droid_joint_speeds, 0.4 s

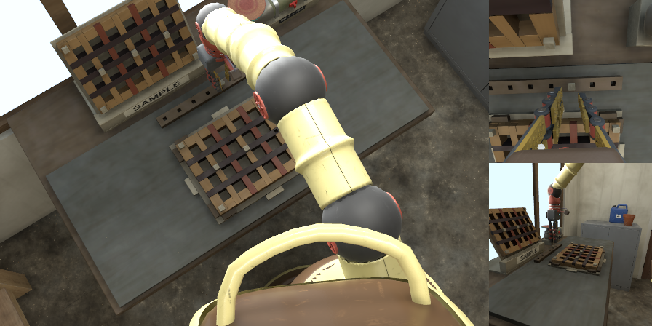R joints -17 47 30 60 1 44 -7, 705 215 95, -2 0 -100, 41 -91 -1, 26. Torso joints 410. Camera 73 235 1479, 28 -3 -96, -15 -99 -1

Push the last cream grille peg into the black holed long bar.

[0.00, 0.10, -0.02, -0.08, 0.00, 0.00, 0.00, 0.80, 0.000]
